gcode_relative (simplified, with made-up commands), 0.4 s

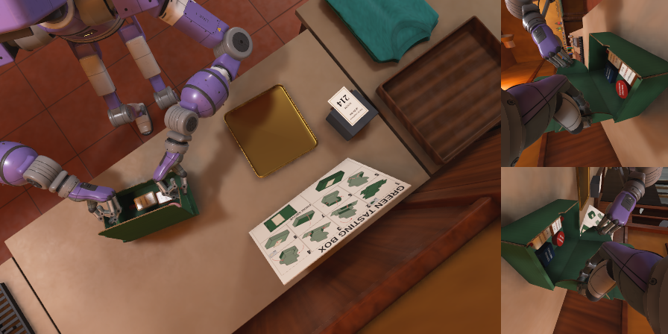R 592 -123 155, 86 -7 -51, 10 100 2, 0, tips 15 31 122, 22 42 121, 5 44 120, -10 40 62. L 595 79 154, 86 5 -51, -7 100 -1, 0, tips 16 -32 122, 21 -43 120, 5 -45 121, -10 -40 63. Base. Camera 747 243 1179, -14 6 -99, 38 92 0

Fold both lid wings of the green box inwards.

T1 G91 G1 X0.0 Y-0.2 Z-0.5 A-0.2 B-0.3 C0.0 S0.0
T1 M100 (thumb) 1.0 4.9 -3.2
T1 M100 (index) -1.3 -2.8 -0.7
T1 M100 (middle) -0.8 -4.1 -0.5
T1 M100 (ring) 0.0 1.0 -2.9
T2 G91 G1 X-0.4 Y-0.4 Z-0.3 A-0.1 B-0.5 C-0.1 S0.0
T2 M100 (thumb) 0.6 -5.7 -3.0
T2 M100 (index) -2.4 5.5 -1.1
T2 M100 (middle) -1.0 4.3 -2.0
T2 M100 (ring) 0.0 -0.5 -3.9
